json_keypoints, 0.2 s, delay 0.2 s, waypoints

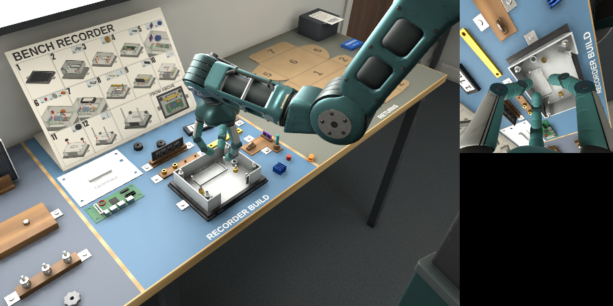R 438 158 876, -2 -1 -100, -74 67 1, 29, tips 0 -16 153, 28 16 153, -17 10 152. Base. Camera -226 462 1486, 68 -34 -65, -44 -90 1
{"arm": {"points": [440.0, 159.8, 996.0, 455.8, 141.9, 875.9, 419.5, 174.9, 876.2], "thumb": [0.0, -16.2, 152.8], "index": [28.4, 16.4, 152.7], "middle": [-16.9, 9.8, 152.5]}, "base": [0.0, 0.0, 0.000]}

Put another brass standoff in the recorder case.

{"arm": {"points": [471.9, 213.6, 998.0, 495.0, 208.7, 877.9, 447.3, 217.0, 878.2], "index": [28.6, 16.7, 152.8], "middle": [-17.1, 9.7, 152.4]}}
